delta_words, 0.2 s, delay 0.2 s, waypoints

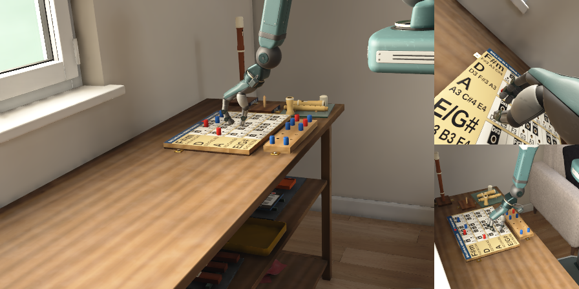R 29 464 1648, -1 100 0, -85 -1 52, 25, tips 15 27 125, 24 66 126, 7 67 125. Base. Camera 1318, -2 31 95, 100 7 0

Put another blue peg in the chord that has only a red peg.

R right 72 down 1 near 57 cw 1 open 1t500500500i500500500m500500500 B500500500
